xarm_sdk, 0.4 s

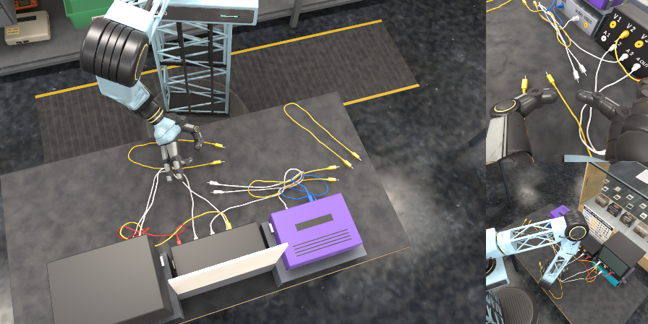R 494 46 84, 41 66 -62, 90 -41 16, 28, tips 0 -27 158, 30 124 157, 0 25 160, -30 125 157. Base. Camera 1095 138 1374, -41 5 -91, 0 100 6
arm.set_servo_cartesian([494.4, 45.8, 84.5, 165.7, -50.1, 76.5])
arm.set_gripper_position(157)
arm.move_thumb(0.0, -26.7, 157.6)
arm.move_index(30.3, 124.4, 157.0)
arm.move_middle(0.0, 24.8, 159.9)
arm.move_ring(-30.3, 124.9, 156.9)
base.move(0.0, 0.0, 0.0)

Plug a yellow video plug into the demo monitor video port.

arm.set_servo_cartesian([416.0, 90.0, 53.8, 167.0, -50.2, 85.7])
arm.set_gripper_position(159)
arm.move_thumb(0.0, -27.0, 157.7)
arm.move_index(30.3, 124.5, 156.9)
arm.move_middle(0.0, 25.1, 159.7)
arm.move_ring(-30.3, 125.6, 156.1)
